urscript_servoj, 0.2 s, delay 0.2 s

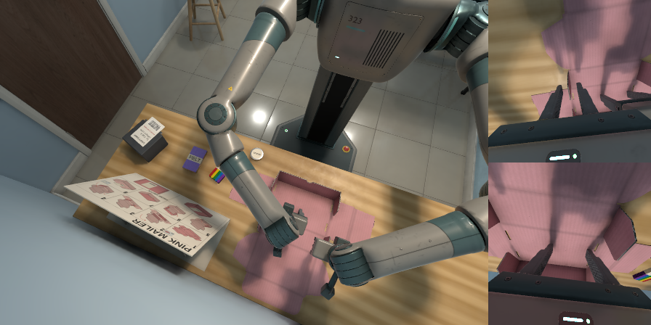R joints 78 15 -98 70 106 -91 55, 568 -58 859, -46 1 -89, -2 -100 0, 83. L joints 92 16 -112 70 109 -78 49, 660 95 913, -21 0 -98, -1 -100 0, 36. Torso joints 754. Base. Camera 794 -88 1753, -35 -18 -92, -37 93 -5
servoj([1.3587, 0.2537, -1.7100, 1.2221, 1.8435, -1.5892, 0.9676]) # right
rq_move(89) # right
servoj([1.6109, 0.2805, -1.9556, 1.2297, 1.9064, -1.3605, 0.8595]) # left
rq_move(183) # left
set_torso([0.754])
set_base([0.000, 0.000, 0.0000])

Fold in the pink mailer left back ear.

servoj([1.3454, 0.2526, -1.7193, 1.2182, 1.8239, -1.5686, 0.9644]) # right
rq_move(87) # right
servoj([1.5972, 0.2734, -1.9603, 1.2140, 1.8985, -1.3568, 0.8538]) # left
set_torso([0.753])
